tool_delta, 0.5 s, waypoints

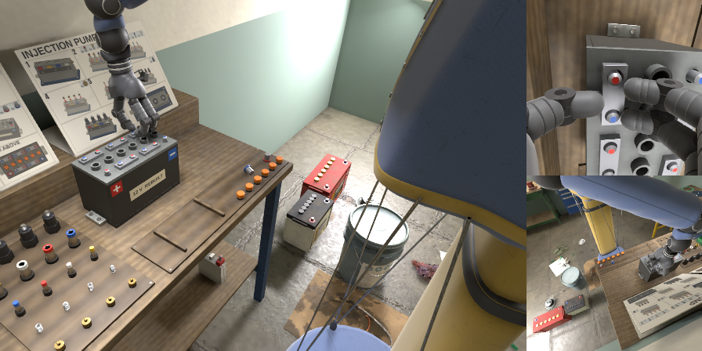R -313 579 921, 15 98 -9, 84 -18 -51, 15, tips 0 -20 158, 15 17 160, -15 17 160. Base. Camera 1565, 5 61 79, 100 -9 0

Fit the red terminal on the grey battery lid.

R500500500500500500510t500496500i500505500m500505500 B500500500
